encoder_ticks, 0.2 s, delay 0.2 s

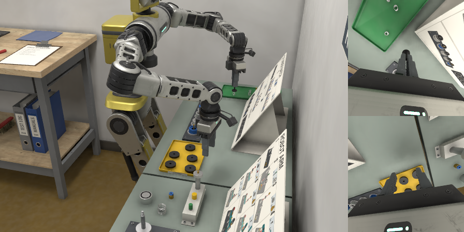R joints 103 80 -122 115 -96 71 -132, 353 -371 93, 0 0 -100, -23 -97 0, 52. L joints 69 45 -80 111 74 -91 92, 401 169 100, 0 1 -100, 45 -89 -1, 5. Torso joints 436. Base. Camera 476 -1458 821, -19 85 -48, 98 21 -1
3224,2958,654,3356,953,2860,550,52,2836,2561,1133,3312,2892,1016,3092,5,436,0,0,2048

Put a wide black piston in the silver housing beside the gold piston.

3224,2958,654,3355,953,2860,549,52,2828,2406,1106,3360,2864,976,3289,0,436,0,0,2048
